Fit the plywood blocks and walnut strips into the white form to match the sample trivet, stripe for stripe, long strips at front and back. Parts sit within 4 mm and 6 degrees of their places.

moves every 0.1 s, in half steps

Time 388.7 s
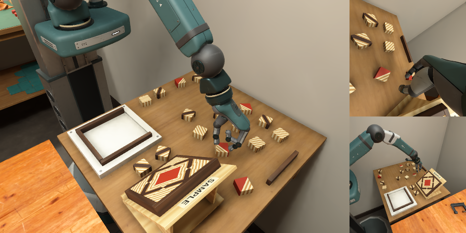C542 R533622360477597489590517461014t515527624i515567625m506544574e466511420

R619508480509540465500
R619510480509538465500
R616514481511536466500
R608516482513534466500
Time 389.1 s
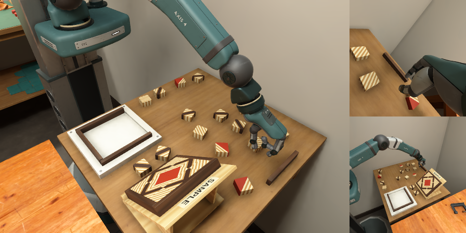C542 R562624356502600502576500435014t515527624i515567625m506544574e474527419

R593518483512530470500
R570516486509524475500
R551516490508516481500
R528510494
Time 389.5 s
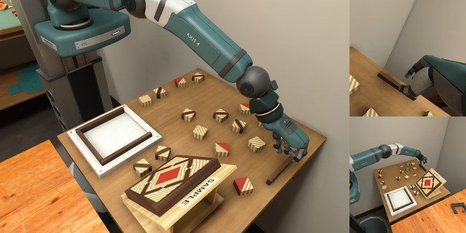C542 R576627354518598508565494424014t515527624i515567625m506544574e479545418

R509506498501504496500
R500500498
hold
R500502500
